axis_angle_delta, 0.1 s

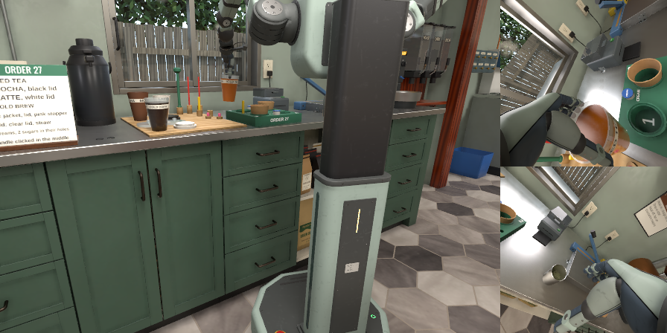R 470 -321 1235, 0 0 -100, 100 0 0, 81, tips 13 -10 103, 18 89 104, 3 90 105, -11 90 102. L 601 229 1116, 1 0 -100, -97 26 -1, 81, tips 12 10 103, 18 -89 104, 3 -86 105, -11 -83 102. Base. Camera -830 489 1131, 92 -23 -30, -24 -97 1

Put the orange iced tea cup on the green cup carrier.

right position: 0.0 0.0 0.0; rotation: -0.20 -0.98 0.04 0.1
left position: -0.8 -4.0 -0.8; rotation: -0.84 0.04 -0.53 0.1; gripper: 7.0; thumb: -0.2 -3.5 0.3; index: -0.2 2.2 0.4; middle: 0.1 1.3 0.0; ring: 0.1 0.5 0.1
base: 0.0 0.0 0.0
